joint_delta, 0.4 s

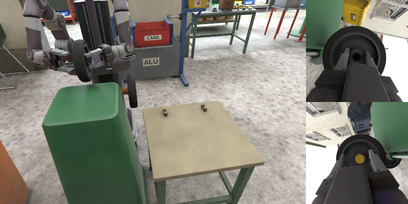R joints 15 10 18 127 -73 -83 114, 454 -76 420, 55 83 0, 0 0 -100, 72. L joints 3 10 17 131 -61 -78 110, 451 16 415, 56 -83 -1, 1 0 100, 48. Torso joints 570. Base. Camera 1322 208 769, -80 10 -59, 15 99 -3

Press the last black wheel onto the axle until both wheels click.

R427489513519572520470500 L500500501500502495500490 B500500500
